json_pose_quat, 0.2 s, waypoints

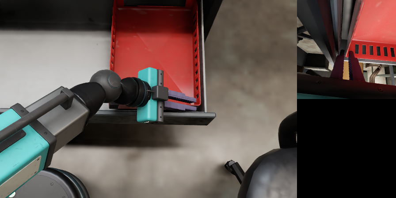R 447 -537 68, 3 -78 -62, 100 0 5, 12. Camera 225 -411 869, 28 -1 -96, 2 -100 2
{"arm": {"position": [0.447, -0.537, 0.068], "rotation": [0.324, 0.644, 0.629, -0.291], "gripper": 0.012}}

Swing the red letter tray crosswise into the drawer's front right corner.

{"arm": {"position": [0.449, -0.536, 0.079], "rotation": [0.329, 0.634, 0.639, -0.286]}}
